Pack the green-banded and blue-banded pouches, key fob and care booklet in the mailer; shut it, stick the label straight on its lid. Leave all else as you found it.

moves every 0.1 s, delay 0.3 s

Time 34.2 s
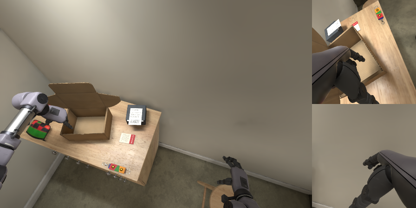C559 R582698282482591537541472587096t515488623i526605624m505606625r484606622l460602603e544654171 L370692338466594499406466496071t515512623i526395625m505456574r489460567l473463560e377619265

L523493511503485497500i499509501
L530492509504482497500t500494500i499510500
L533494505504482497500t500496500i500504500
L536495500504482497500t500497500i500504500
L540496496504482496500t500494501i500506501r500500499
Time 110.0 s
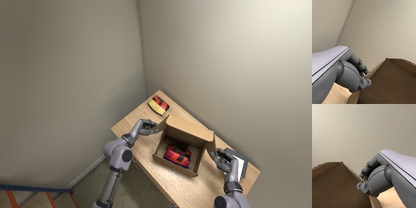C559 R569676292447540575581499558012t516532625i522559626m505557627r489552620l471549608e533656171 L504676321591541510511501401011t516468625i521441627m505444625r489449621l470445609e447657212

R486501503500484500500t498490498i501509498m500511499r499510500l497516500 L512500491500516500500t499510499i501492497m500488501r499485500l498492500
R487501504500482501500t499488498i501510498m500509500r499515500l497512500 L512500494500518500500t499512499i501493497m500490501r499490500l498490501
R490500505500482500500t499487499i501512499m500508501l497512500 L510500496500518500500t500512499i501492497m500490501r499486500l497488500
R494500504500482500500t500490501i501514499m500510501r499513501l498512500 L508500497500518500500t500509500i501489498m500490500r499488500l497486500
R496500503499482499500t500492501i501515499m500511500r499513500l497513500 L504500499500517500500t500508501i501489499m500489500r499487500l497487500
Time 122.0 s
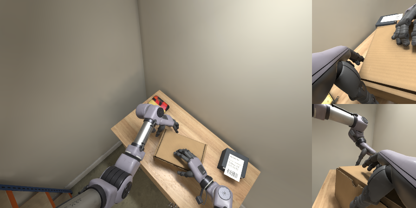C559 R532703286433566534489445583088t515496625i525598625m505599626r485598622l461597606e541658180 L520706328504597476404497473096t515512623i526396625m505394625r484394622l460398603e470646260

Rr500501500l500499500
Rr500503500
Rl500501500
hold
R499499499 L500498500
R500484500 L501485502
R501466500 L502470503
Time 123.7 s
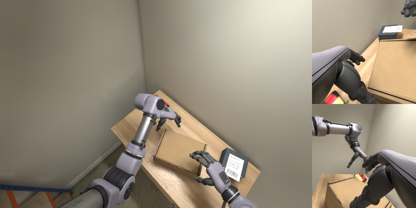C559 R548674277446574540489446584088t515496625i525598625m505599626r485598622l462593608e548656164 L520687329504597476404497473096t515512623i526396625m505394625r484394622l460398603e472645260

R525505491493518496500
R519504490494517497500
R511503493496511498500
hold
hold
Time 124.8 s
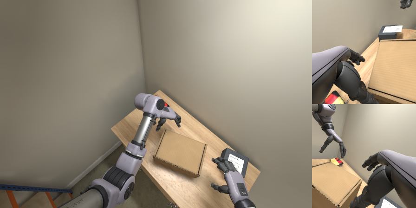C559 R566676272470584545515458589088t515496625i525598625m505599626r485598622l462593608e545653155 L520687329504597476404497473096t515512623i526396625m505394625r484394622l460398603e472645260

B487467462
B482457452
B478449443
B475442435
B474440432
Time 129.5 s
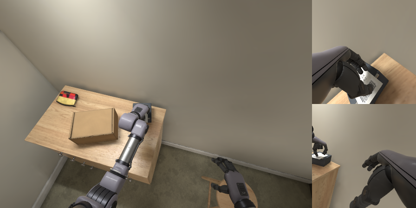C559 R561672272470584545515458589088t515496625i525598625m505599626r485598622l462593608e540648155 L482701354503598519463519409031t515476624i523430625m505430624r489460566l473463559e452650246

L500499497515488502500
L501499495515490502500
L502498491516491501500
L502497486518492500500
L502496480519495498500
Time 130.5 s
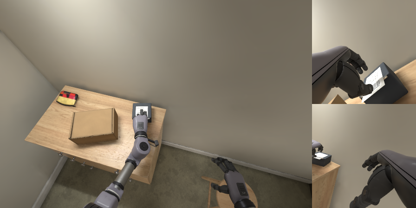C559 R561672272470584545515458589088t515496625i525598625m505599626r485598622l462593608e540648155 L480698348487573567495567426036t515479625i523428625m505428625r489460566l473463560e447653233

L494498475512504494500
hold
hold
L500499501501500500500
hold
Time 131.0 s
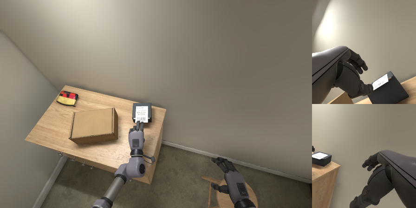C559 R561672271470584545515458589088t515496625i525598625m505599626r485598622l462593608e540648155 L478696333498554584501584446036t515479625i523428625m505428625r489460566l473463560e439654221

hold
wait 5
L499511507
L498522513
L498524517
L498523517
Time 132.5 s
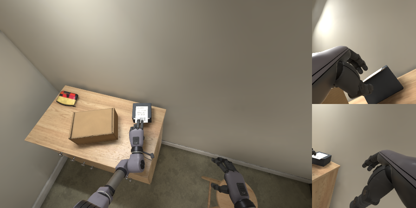C559 R561672272470584545515458589088t515496625i525598625m505599626r485598622l462593608e540648155 L477707342498552585501585448036t515479625i523428625m505428625r489460566l473463560e441653239

hold
L500501500
hold
hold
Lt500497500i500501500m500501500
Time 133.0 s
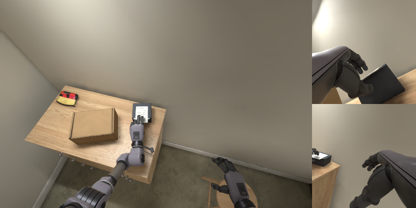C559 R561672271470584545515458589088t515496625i525598625m505599626r485598622l462593608e540648155 L477708348498553585501585447036t515479625i523428625m505428625r489460566l473463560e442652245

Lt500494500i500505500m500504500
hold
Lt500494500i500505500m500504500
Lt500495500i500505500m500504500
Lt500495500i500505500m500504500
Lt499496500i500505500m500504500
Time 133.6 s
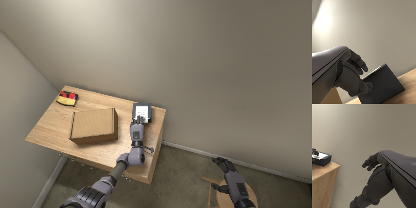C559 R561672272470584545515458589088t515496625i525598625m505599626r485598622l462593608e540648155 L477708348498553585501585447025t515473625i522433625m505432625r489460566l473463560e442652245

Lt499495500i500505500m500504500
Lt500495500i500505500m500504500
Lt500495500i500505500m500505500
Lt500495500i500505500m500505500
Lt500495500i500505500m500505500
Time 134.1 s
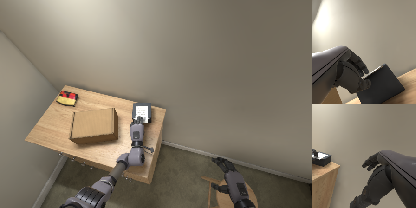C559 R561672272470584545515458589088t515496625i525598625m505599626r485598622l462593608e540648155 L477708348498553585501585447013t515466625i522439625m505437625r489460566l473463560e442652245

Lt500495500i500500499m500505500
Lt500498499i500499499m500505500
Lt501494498i500504499m500502499
Lt501490497i499507499m500504498r500500498l500500498
Lt501487495i499508498m500505496r500500497
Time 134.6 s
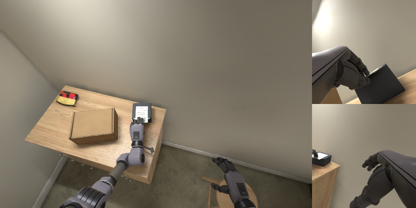C559 R561672272470584545515458589088t515496625i525598625m505599626r485598622l462593608e540648155 L477708348498553585501585447003t515461625i521443625m505443626r489460566l473463560e442652245

Lt501488496m500506497l500500497
Lt501490496i499508497r500500497
Lt501492497r500500497l500500498
Ll500500498
L500500500r500500497l500500498
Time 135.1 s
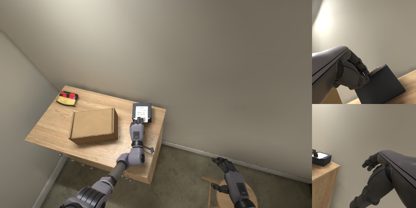C559 R561672272470584545515458589088t515496625i525598625m505599626r485598622l462593608e540648155 L477708348498552585501585448000t515457624i521444626m505443625r489460563l473463557e442652245

L500492500
L500481500i499508497r500499497l500499498
L500470499
L500462498
L500456499m500503499r500499498l500499498
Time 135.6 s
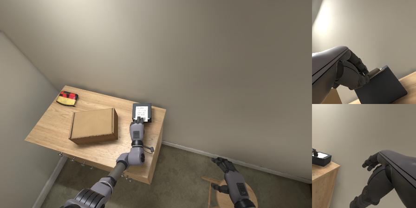C559 R561672272470584545515458589088t515496625i525598625m505599626r485598622l462593608e540648155 L477705349498553585501585447000t515457623i521445625m505445625r489460559l473463554e442652244

L498453501
L492453501499500500500
L483455500498499500500
L470458500496498500500
L461465501494498499500
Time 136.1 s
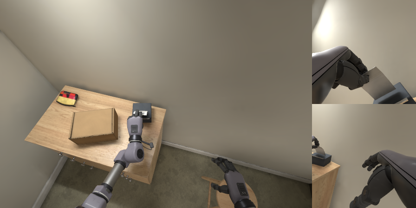C559 R561672272470584545515458589088t515496625i525598625m505599626r485598622l462593608e540648155 L476682349498554584501584446000t515457623i521446625m505445625r488458556l472461551e436654229

L452470501493498499500
L449478500493497500500
L446484500492496500500
L444489501491496500500
L443492501491496500500
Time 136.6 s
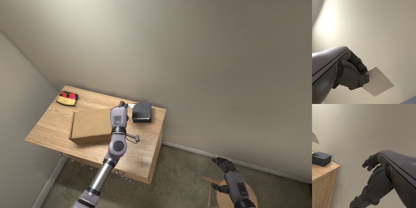C559 R561672272470584545515458589088t515496625i525598625m505599626r485598622l462593608e540648155 L458666349498562578503578438000t515457623i521446625m505445625r488458556l472461551e427654223

L444495500492496500500
L444501500491496500500
L443507501491496501500
L444514501491496501500
L449518501492496500500
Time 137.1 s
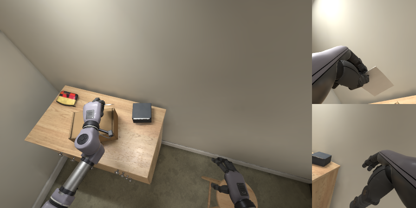C559 R561672272470584545515458589088t515496625i525598625m505599626r485598622l462593608e540648155 L429661348495573568507568427000t515457623i521446625m505445625r488458556l472461551e405648223

L468513500495497500500
hold
hold
hold
L500510500501497500500i499508497m500502499r500499500l500499500
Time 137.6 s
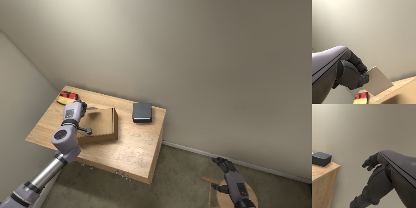C559 R561672272470584545515458589088t515496625i525598625m505599626r485598622l462593608e540648155 L407667348493581558510558419000t515457623i521446625m505445625r488458556l472461551e381634227

L500519498501496500500
L502522493
L501519489500499500500
L502516486
L503514485499500500500
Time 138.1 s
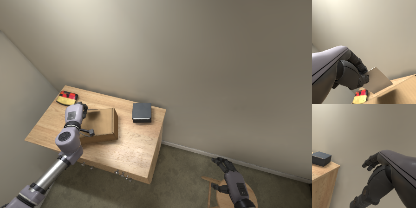C559 R561672272470584545515458589088t515496625i525598625m505599626r485598622l462593608e540648155 L407672348490581558513559420000t514457623i521447625m505445625r488457556l472460551e384637226

L502514484497500500500t502491497i499507497
L501514485496500499500
L502516487494500498500
L502516489491500498500
L501516491487500498500
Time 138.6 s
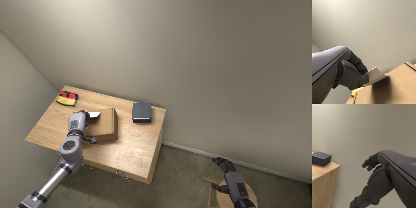C559 R561672272470584545515458589088t515496625i525598625m505599626r485598622l462593608e540648155 L408680340490582556514557419000t514458624i521447625m505444625r488457556l472460551e387638220

L500515494484500498500
L500513497483500497500
L500509500482500497500
L500505502482501497500
L500502503481502497500
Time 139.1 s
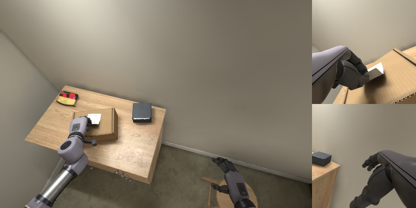C559 R561672272470584545515458589088t515496625i525598625m505599626r485598622l462593608e540648155 L408689335493592538516538409000t514457624i521447625m505444625r488457556l472460551e390640218

L500501504481502497500
L500501504481501498500
L499502504481501498500
L499502504483501497500
L499501502489501498500
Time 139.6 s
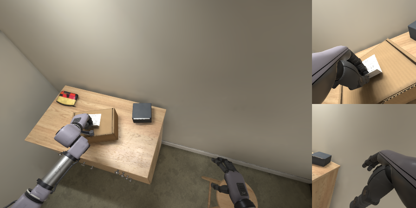C559 R561672272470584545515458589088t515496625i525598625m505599626r485598622l462593608e540648155 L409692335499600503515503401000t514458624i521447625m505445625r488457556l472460551e388640231

hold
hold
hold
L500501499499500500500t502493498i500505498m500501500
L501502499t501498499i500502499
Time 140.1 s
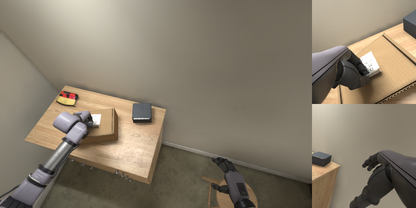C559 R561672272470584545515458589088t515496625i525598625m505599626r485598622l462593608e540648155 L409692335502599487513487402000t515458624i521447625m505445625r488457556l472460551e389639238

L501502499t500501500i500499500m500499500
L501503499
L500503499i500499500m500498500
L500504500t500501500i500499500
L500505500t500503500i500496500m500496500
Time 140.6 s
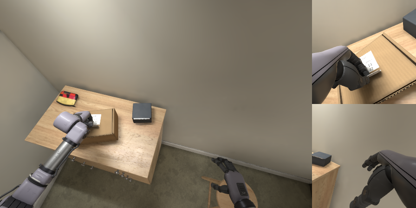C559 R561672272470584545515458589088t515496625i525598625m505599626r485598622l462593608e540648155 L409692335502599486513486402000t514460624i521446625m505444625r488457556l472460551e389639239

L500506500t500509500i501492500m500493500r500501503l500501502
L500507500t501515500i501489500m500490500r500502506l500502505
L501506500t501518500i501488501m500489501r500503507l501502506
L501504501t502519499i501488501m500489501r500501506l500501505
L500502500t501519499i501488501m500488501r500500504l500500503
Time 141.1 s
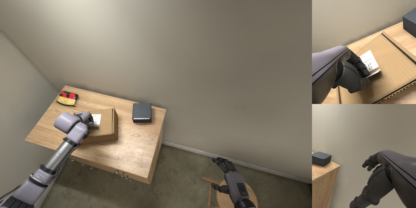C559 R561672272470584545515458589088t515496625i525598625m505599626r485598622l462593608e540648155 L408694335502599485513485402016t514469624i522438625m505437625r488458559l473461553e390640238

L500503498t501521498i502482500m500483500l500500502
Lt500516499i502479500m500481500r500500502
L500503498t499502501i502478500m500482500
L500504497t499495502i502481500m500485501
L500504495i502484500m500489501
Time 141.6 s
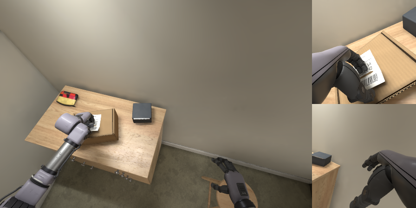C559 R561672272470584545515458589088t515496625i525598625m505599626r485598622l462593608e540648155 L409695335502599486513486402057t516495622i523425624m505421624r489460565l473462559e390640238

L501504495t500496501m500492502
L501505496t500498500
L500504496m500496502
L500501497499500500500i500495501m500497502
L500499499501500500500i500499501m500499502
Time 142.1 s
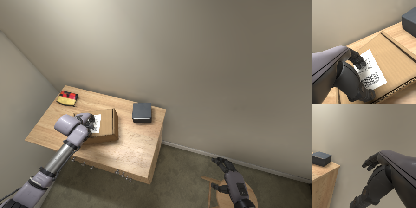C559 R561672272470584545515458589088t515496625i525598625m505599626r485598622l462593608e540648155 L409694334501599487513487402064t515490625i524412625m505410624r489460566l473462559e389640236

L499498507505500500500i499508501m500501501
L498499516508500501500i499510500m500502500
L497501522509500501500i499509500m500505499
L498505520508500501500m500506499
L498507513m500505499
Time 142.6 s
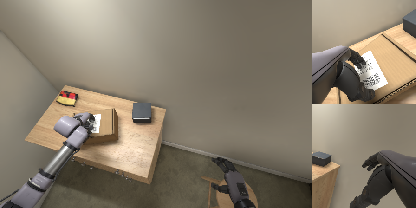C559 R561672271470584545515458589088t515496625i525598625m505599626r485598622l462593608e540648155 L409693335501600492513492401064t515490624i524410626m505409626r489460566l473462559e389639235

L500508505m500503500
L499506501501500500500
L500506499501500500500i500497500
L500506497502499501500i500495500
L500506497503499501500
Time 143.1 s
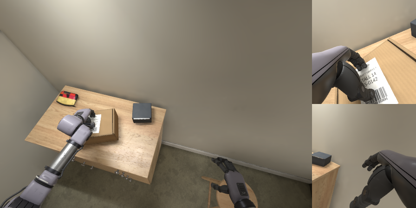C559 R561672272470584545515458589088t515496625i525598625m505599626r485598622l462593608e540648155 L408695343500600502513502401055t515490624i523420625m505418625r489460566l473462559e393642238

hold
L500506497501500500500i500500501
Li500501500
hold
hold
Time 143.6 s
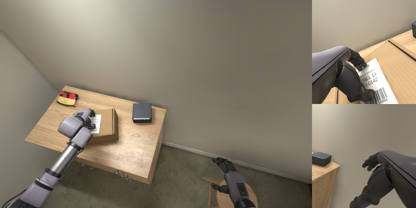C559 R561672272470584545515458589088t515496625i525598625m505599626r485598622l462593608e540648155 L408695343499600506513506401059t515490624i524416626m505417625r489460566l473462559e393642236

L499488494502500500500t501503501i500496500m500496500
L499471489505499501500t501508501i501493500m500493500
L498464479510499502500t500511500i501490500m500490500
L498469468515498503500t500511500i501490500m500489500
L498479459517498503500t500509500i501491500m500491500
L499486459518499503500t500505500
L499490459519499503500
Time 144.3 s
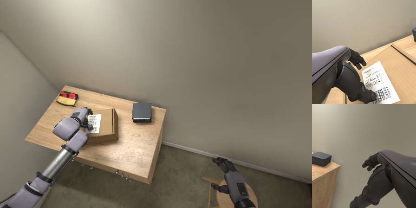C559 R561671272470584545515458589088t515496625i525598625m505599626r485598622l462593608e540648155 L407686339498599512514513402072t515497625i524410625m505410625r489460566l473462559e386638231

L499491458519499502500
L499492458518499502500
L499492462517499502500
L500495475511500501500
hold
